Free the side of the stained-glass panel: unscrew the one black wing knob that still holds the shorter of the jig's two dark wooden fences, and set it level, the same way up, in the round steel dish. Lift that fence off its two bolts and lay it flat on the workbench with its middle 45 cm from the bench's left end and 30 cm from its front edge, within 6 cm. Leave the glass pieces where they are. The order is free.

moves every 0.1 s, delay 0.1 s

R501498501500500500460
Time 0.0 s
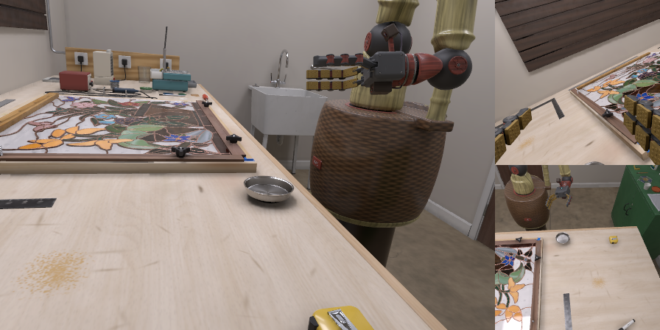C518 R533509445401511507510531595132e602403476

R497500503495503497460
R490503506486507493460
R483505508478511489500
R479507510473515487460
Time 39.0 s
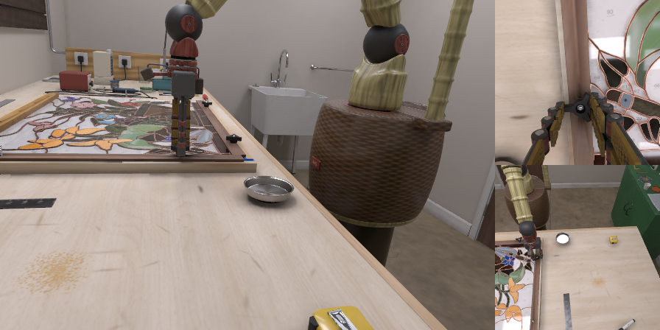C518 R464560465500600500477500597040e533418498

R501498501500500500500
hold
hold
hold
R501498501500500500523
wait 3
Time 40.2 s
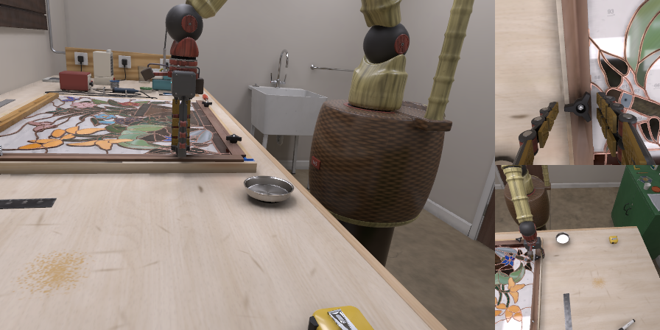C518 R464560465500600500477500597063e533418498

R500498502500504500500
R500498503500524500500
R499499504500545500500
R499499504500555500500
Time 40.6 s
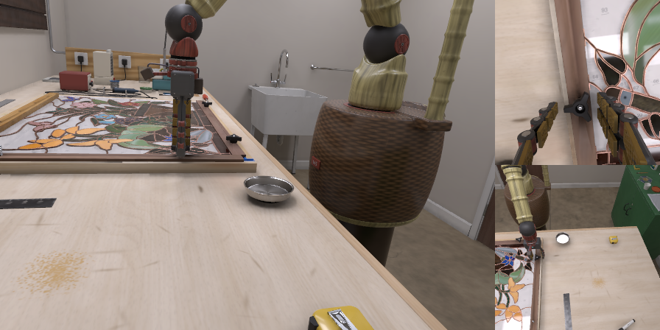C518 R463560466500600500490500600063e533418498

R500498503500557500500
R501498502500557500500
R502498501500557500500
R501498501500557500500
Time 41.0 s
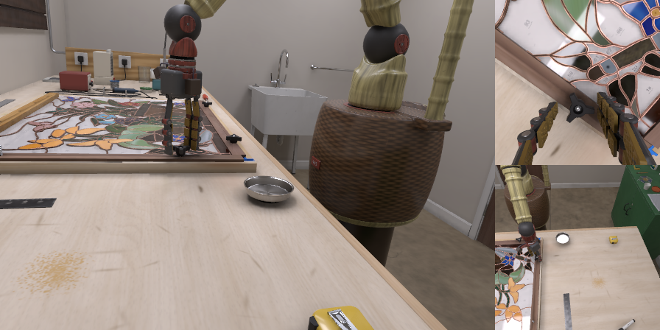C518 R463560466500600500566500575063e532418499

R501498501500557500500
R501498502500557500500
R501499502500557500500
R501498501500557500500
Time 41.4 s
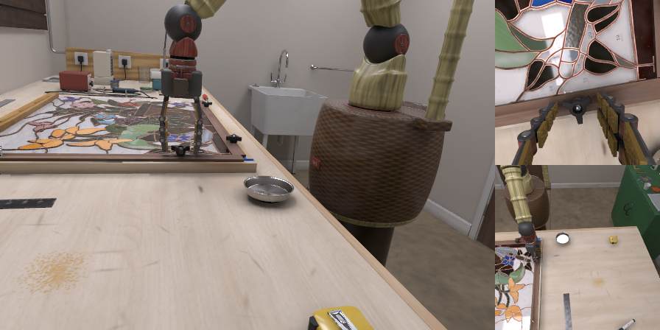C518 R463560466500600500600500491063e532418499

R501498501500557500500
R501498501500557500500
R501499501500557500500
R501499501500557500500
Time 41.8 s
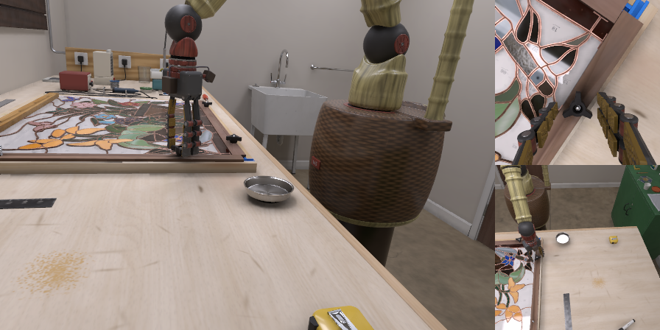C518 R463560466500600500568500426063e532418499

R501498501500557500500
R501498502500557500500
R502498503500557500500
R503498504500558500500
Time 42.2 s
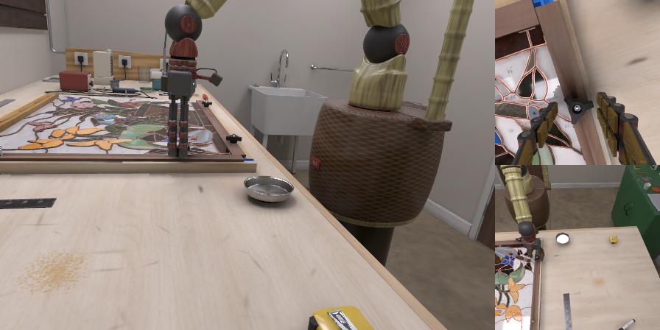C518 R463560467500600500480500402063e532418499

R503498503499554500500
R503498502499534500500
hold
hold
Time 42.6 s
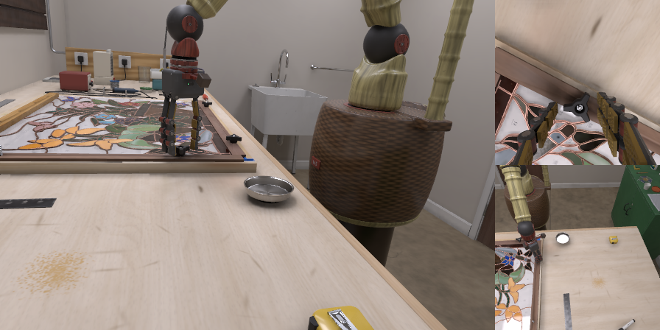C518 R464560467500600500427500432063e533417499

R501499501500500500500
hold
hold
R501498501500499500468
hold
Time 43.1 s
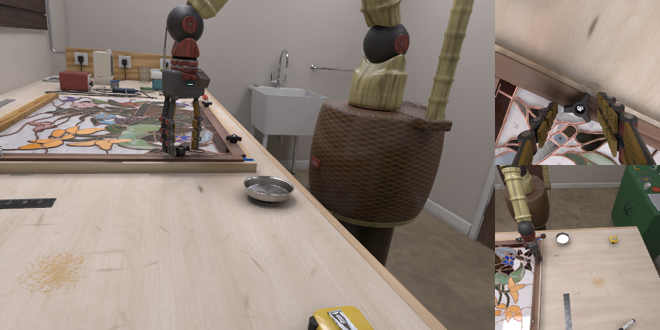C518 R464560467500600500427500432063e533417499

R501498501500500500500
hold
hold
hold
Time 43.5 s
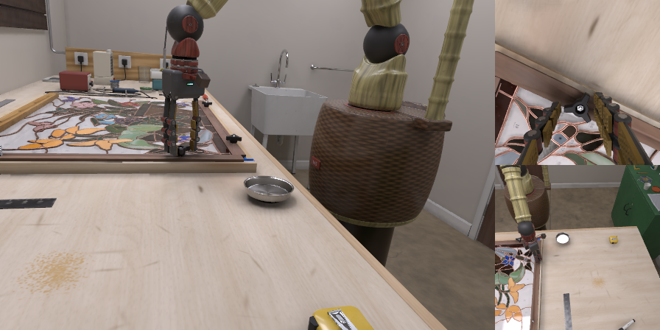C518 R464560467500600500427500432044e533418499

hold
hold
hold
hold
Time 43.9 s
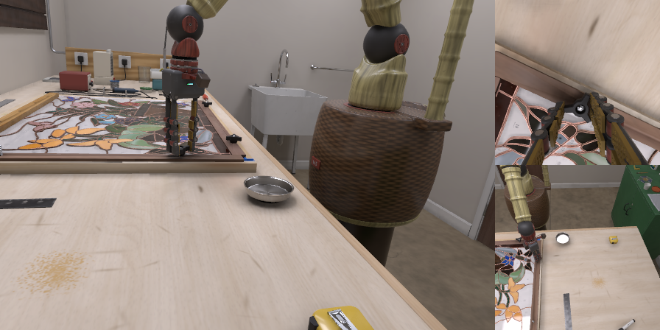C518 R464560467500600500427500432040e533418499

R501498502500496500500
R500498502500477500500
R499498503500456500500
R498498503500445501500
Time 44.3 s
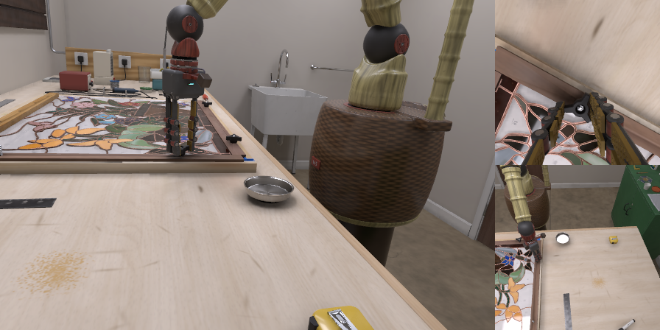C518 R464560467500600500437500422040e533418499

R498498503500443501500
R498498502500443500500
R498498502500443500500
R499498501500442501500
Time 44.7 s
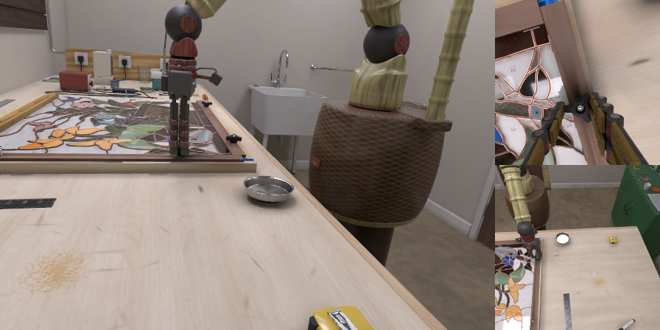C518 R463560468500600500523500403040e532418499

R499498501500442501500
R499498500499443500500
R499498500499443500500
R499498499499443500500
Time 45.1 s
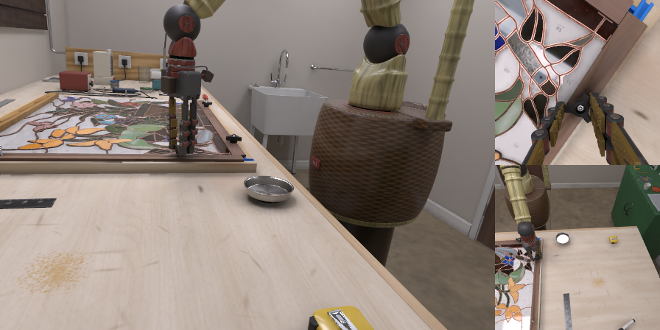C518 R462560467500600500583500444040e532418499

R500498499499443500500
R501498499499442500500
R502498499499442500500
R502498500499443500500
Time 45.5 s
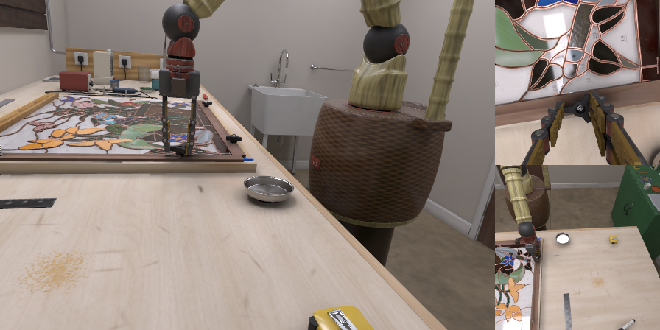C518 R462560466500600500597500524040e532419499

R503498500499443500500
R503497500500443500500
R503497500500443500500
R503496501500443500500
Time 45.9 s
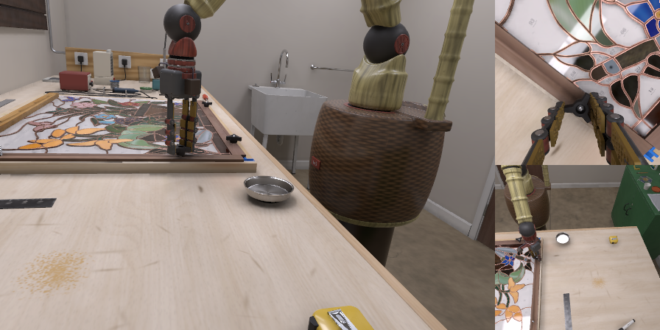C518 R463560465500600500548500588040e532418498

R503496501500446500500
R502496501500465500500
hold
hold
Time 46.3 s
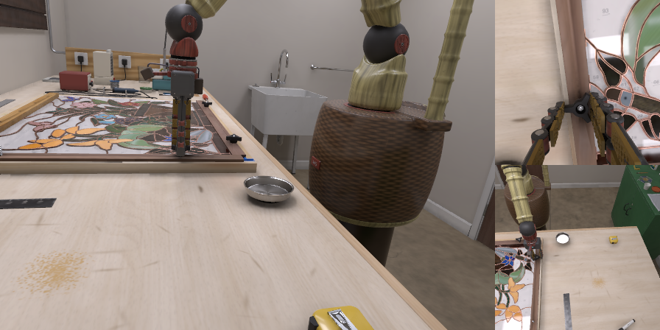C518 R464560465500600500479500598040e533418498

hold
R501498501
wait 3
R501498501500500500523
hold
hold
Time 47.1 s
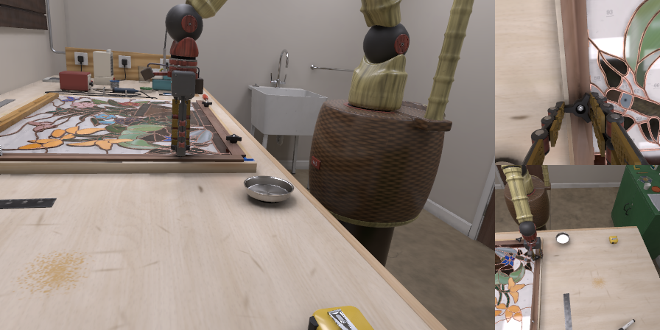C518 R464560465500600500477500597040e533418498

hold
hold
hold
hold
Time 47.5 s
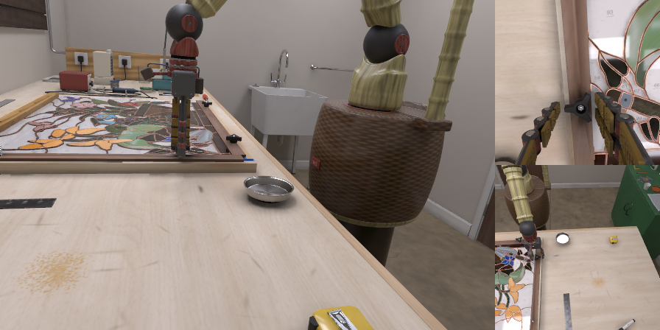C518 R464560465500600500477500597063e533418498

hold
R501498502500508500500
R500498503500530500500
R499498504499549500500
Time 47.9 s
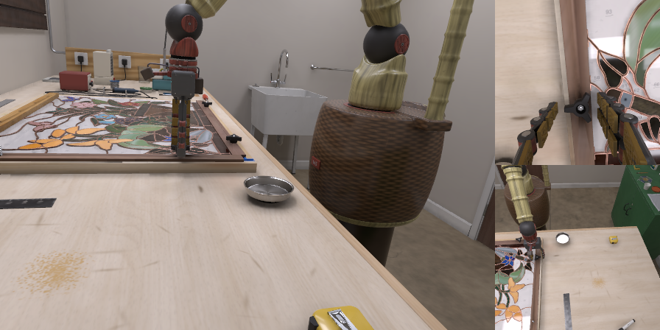C518 R464560465500600500487500599063e533418498

R500499505499556500500
R501499504500557500500
R501498502500557500500
R501498501500557500500
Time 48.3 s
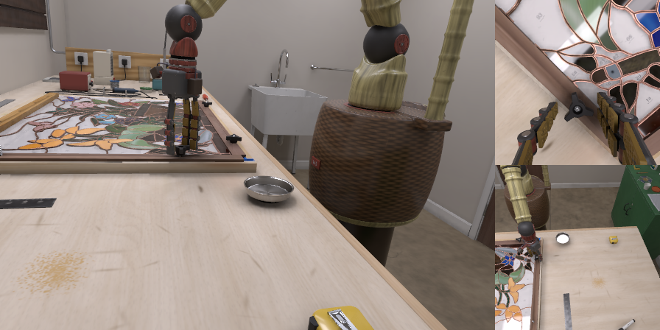C518 R463560467500600500563500578063e533418499

R501498501500557499500
R501498501500557499500
R500498501500557500500
R501498501500557500500
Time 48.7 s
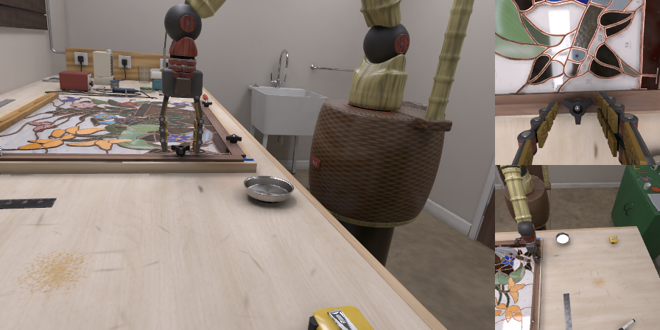C518 R463560466500600500600500505063e532418499

R502498501500557500500
R501498501500557500500
R501499502500557500500
R501499502500557500500
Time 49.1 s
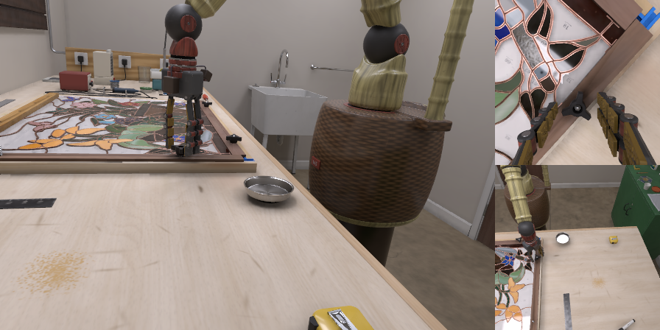C518 R463560466500600500571500429063e532418499

R501498501500557500500
R501498501500557500500
R501498502500557500500
R502498503500557500500
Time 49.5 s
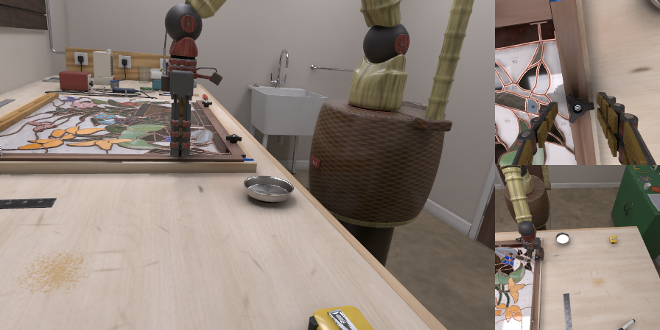C518 R463560466500600500505500400063e533418499

R503498503499558500500
R504498503499549500500
R503498503500527500500
hold
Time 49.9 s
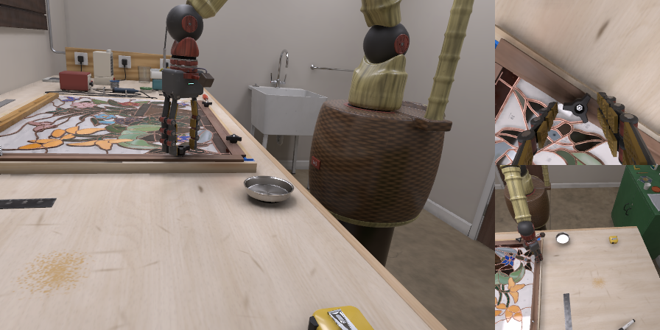C518 R464560467500600500432500427063e533417499

hold
R501499500500500500468
hold
R501498501
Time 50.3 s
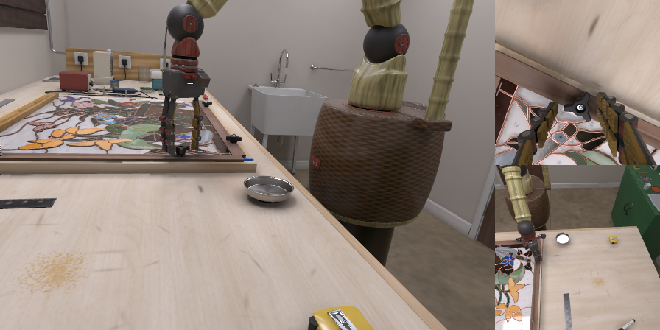C518 R464560467500600500427500432063e533417499

hold
hold
hold
hold
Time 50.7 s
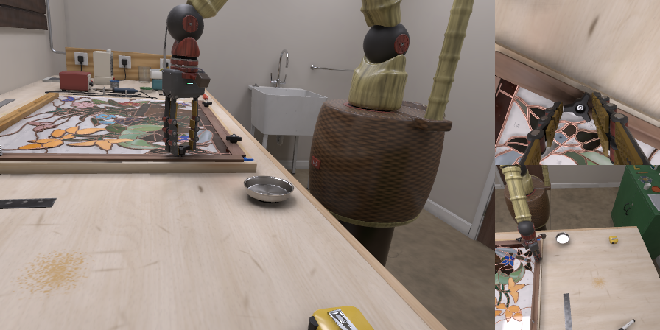C518 R464560467500600500427500432041e533417499

hold
hold
hold
R501499502500498500500
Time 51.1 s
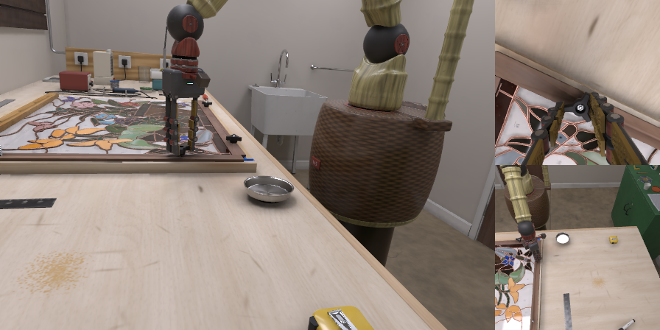C518 R464560467500600500427500432040e533417499

R500498502500481500500
R499498503500459500500
R499498503500446500500
R499498502500443500500
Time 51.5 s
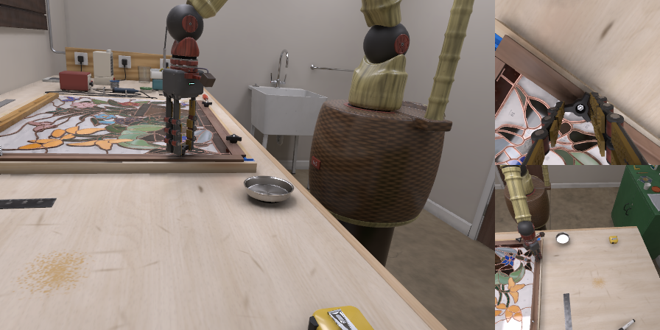C518 R464560467500600500449500414040e533417499

R499498502500443500500
R498498502500443500500
R498498501500443500500
R498498501500443500500
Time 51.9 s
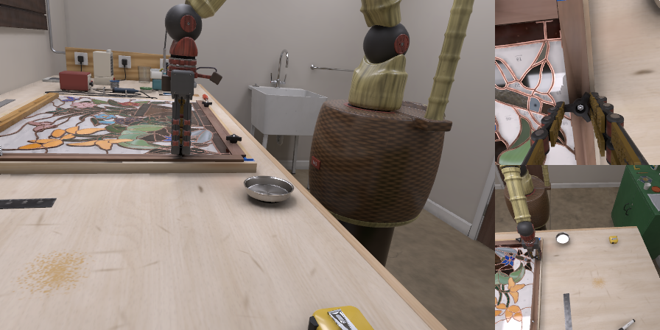C518 R463560467500600500539500408040e532418499

R499498500500442500500
R499498500500442500500
R500498500500443500500
R500498500500443500500
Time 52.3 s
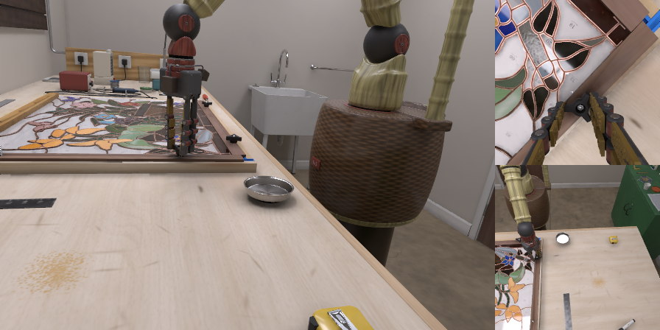C518 R462560467500600500595500468040e532418499

R501498500500442500500
R501498500500442500500
R502498500500443500500
R502498500500443500500
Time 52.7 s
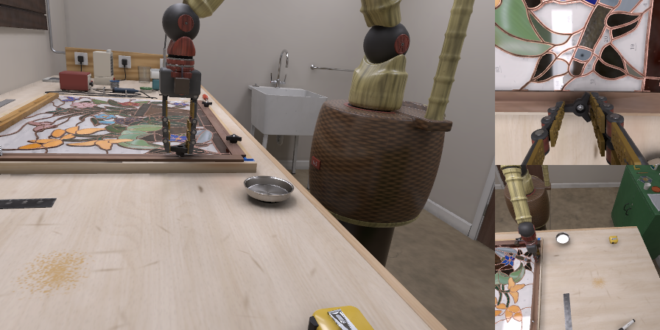C518 R462560466500600500587500549040e532418499

R503498501500443500500
R503497501500442500500
R503497501500442500500
R503496502500444500500
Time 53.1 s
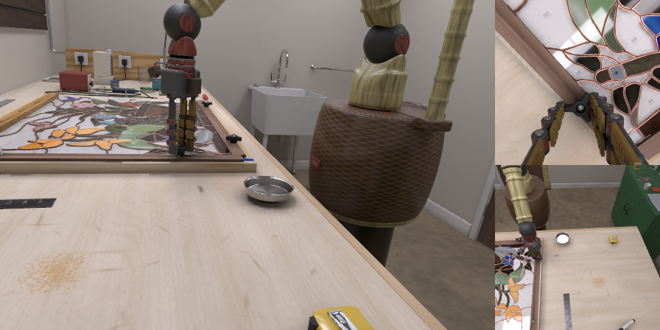C518 R463560465500600500532500595040e532418498

R502496502500462500500
R501496502500484500500
hold
hold
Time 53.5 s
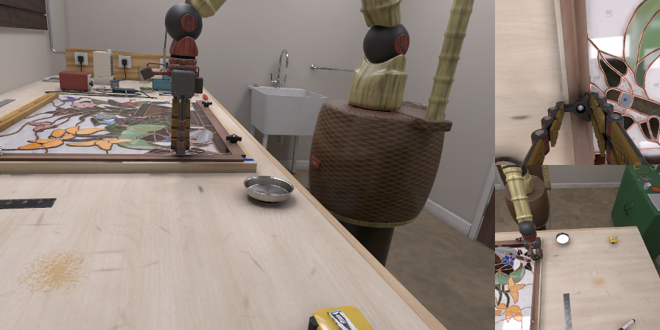C518 R463560465500600500477500597040e533418499

R501498501500500500500
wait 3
R501498501500500500523
hold
hold
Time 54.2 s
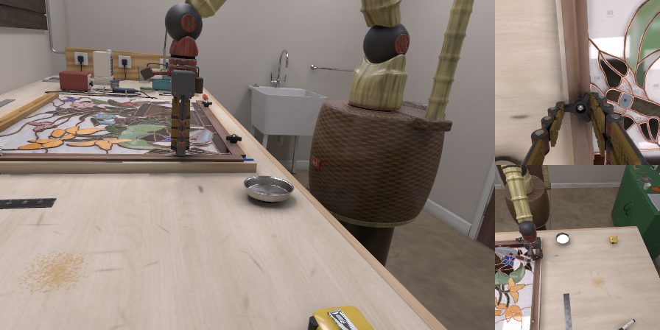C518 R463560465500600500477500597040e533418498

hold
hold
hold
hold
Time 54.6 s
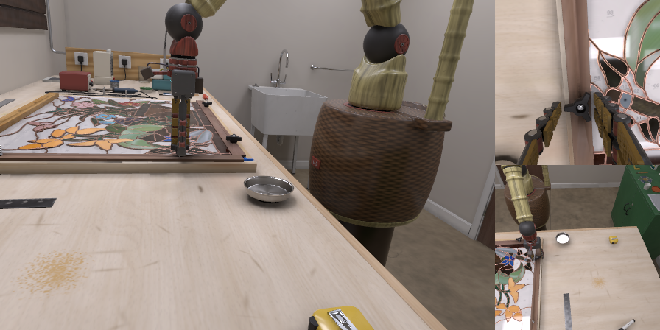C518 R464560465500600500477500597060e533418498

hold
hold
R500498502500515500500
R499499504500538500500
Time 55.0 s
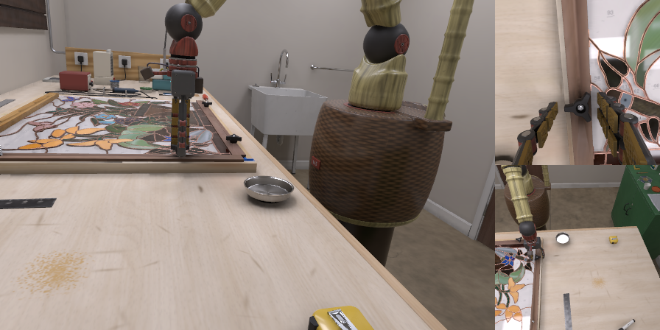C518 R464560465500600500479500598063e533418498

R500499504500552500500
R501498504500556500500
R501498503500557500500
R501498502500558500500
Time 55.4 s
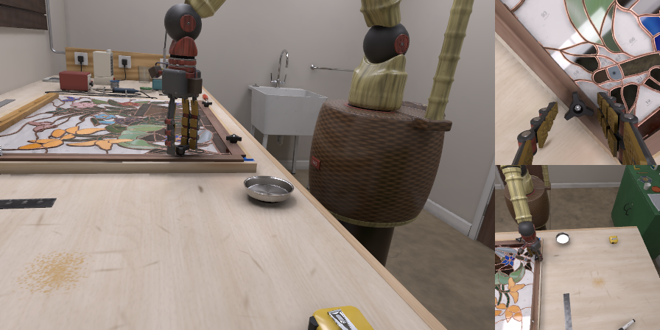C518 R463560466500600500560500580063e533418499

R501499501500557500500
R499498501500557500500
R498498502500557500500
R498498503500557500500
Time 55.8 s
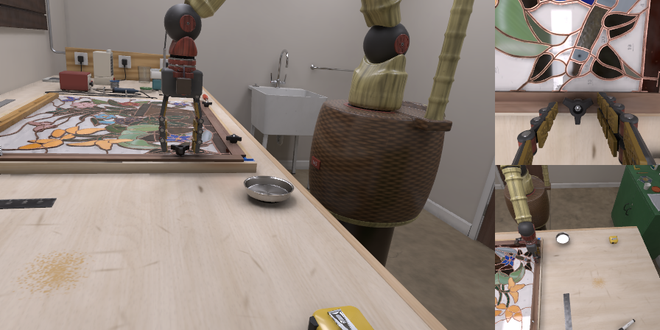C518 R462560466500600500600500509063e532418499

R499498503500543500500
R500498502500520500500
hold
hold
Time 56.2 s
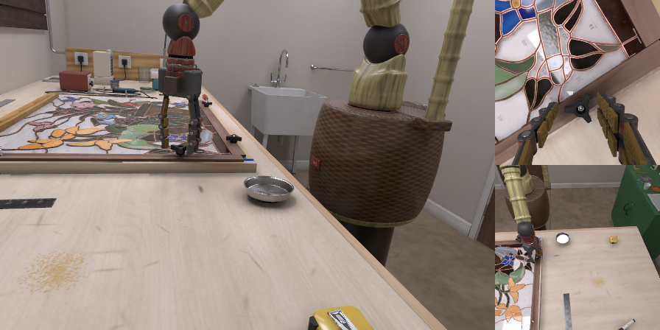C518 R462560467500600500596500471063e532418499

R501498501500500500468
hold
hold
hold
hold
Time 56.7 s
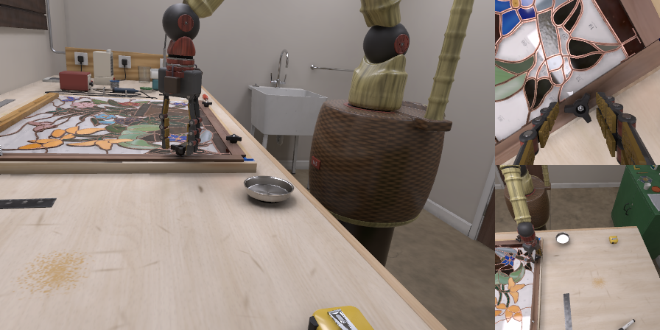C518 R462560467500600500596500471053e532418499

hold
hold
hold
hold
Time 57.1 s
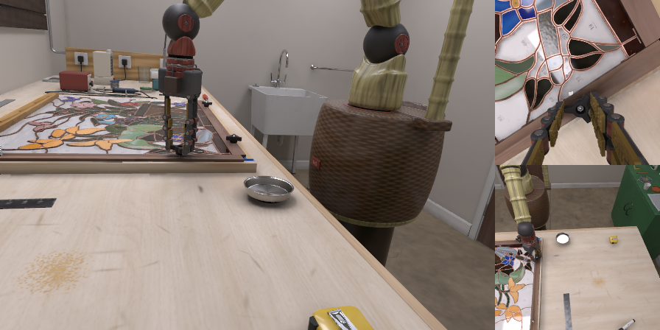C518 R462560467500600500596500471040e532418499

hold
hold
R501498500500485500500
R500498498499462500500
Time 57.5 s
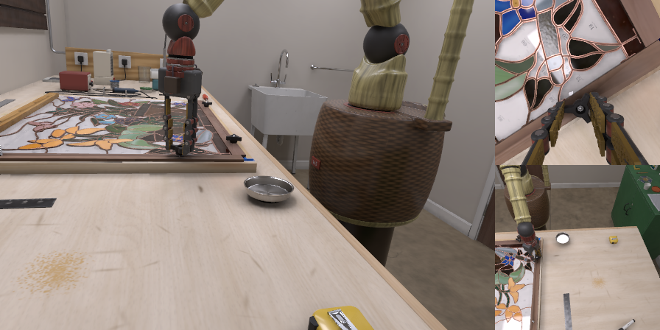C518 R462560467500600500596500471040e532418499

R500498498499447500500
R501498497499442500500
R502497498499442500500
R503497498499442500500
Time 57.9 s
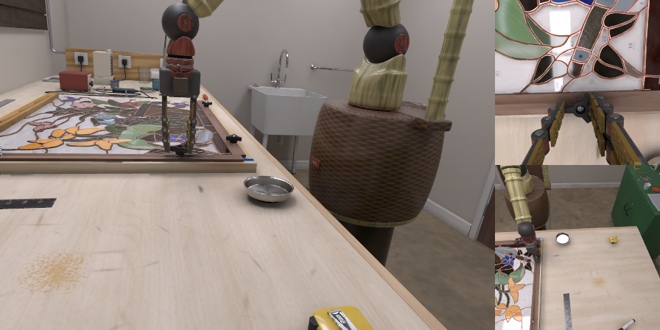C518 R462560466500600500589500546040e532418498

R503496498499442500500
R503495499499441500500
R503495499499441500500
R503494500499442500500
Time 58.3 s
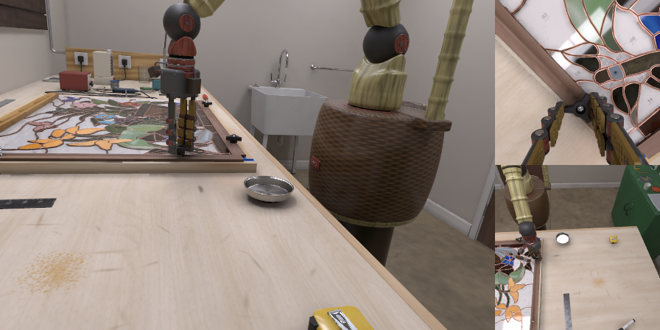C518 R463560465500600500534500594040e533418498

R503494500499457500500
R502493500499479500500
hold
hold
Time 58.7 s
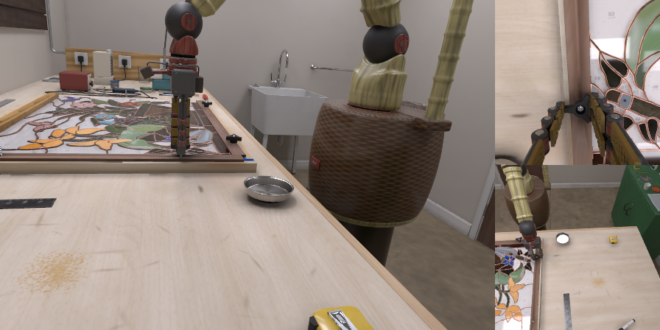C518 R464558465500600500473500596040e534417499

R500498501
hold
hold
hold
